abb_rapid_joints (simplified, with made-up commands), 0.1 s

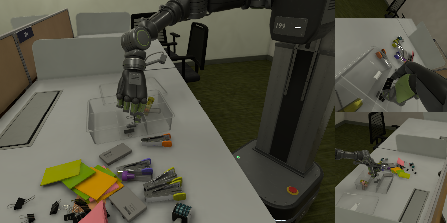R joints 87 33 74 51 -60 -45 -59, 644 -136 50, 14 -17 -97, 47 88 -9, 17, tips 17 29 113, 17 76 113, 6 50 65, -12 47 58, -26 45 53. Torso joints 653. Camera 912 377 381, -52 -70 -49, -79 61 -3
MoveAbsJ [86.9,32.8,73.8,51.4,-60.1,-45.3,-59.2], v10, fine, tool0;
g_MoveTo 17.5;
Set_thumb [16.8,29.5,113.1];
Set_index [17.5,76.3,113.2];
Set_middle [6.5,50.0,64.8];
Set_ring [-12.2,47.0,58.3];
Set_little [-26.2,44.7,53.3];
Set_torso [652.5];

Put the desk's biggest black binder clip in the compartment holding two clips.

MoveAbsJ [85.5,32.1,73.6,50.2,-59.8,-44.1,-60.3], v80, fine, tool0;
g_MoveTo 2.9;
Set_thumb [18.1,40.6,110.3];
Set_index [18.3,67.1,113.3];
Set_middle [6.5,49.9,63.1];
Set_ring [-12.2,46.6,56.9];
Set_little [-25.2,44.7,51.3];
